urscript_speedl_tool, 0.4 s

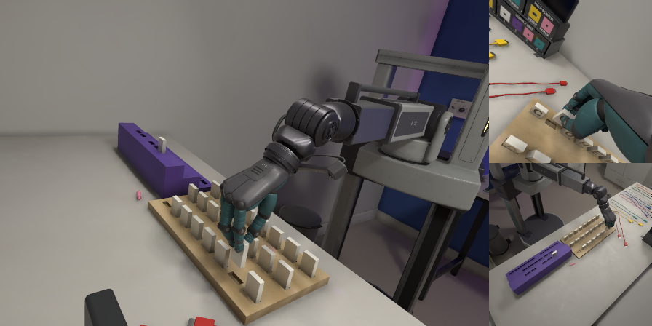R 44 288 444, -3 100 -3, -80 -4 -60, 5, tips 16 37 122, 24 58 122, 7 57 123, -8 29 68, -16 30 59. Base. Camera 1200, 6 33 94, 99 -17 0

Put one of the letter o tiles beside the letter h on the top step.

speedl(in_tool([-0.184, -0.016, -0.154, -0.08, 0.03, 0.00]), a=5)
rq_move(255)
set_thumb([0.000, 0.000, 0.000])
set_index([0.000, 0.000, 0.000])
set_middle([0.000, 0.000, 0.000])
set_ring([0.000, 0.001, -0.006])
set_little([-0.001, 0.002, -0.004])
set_base([0.000, 0.000, 0.000])
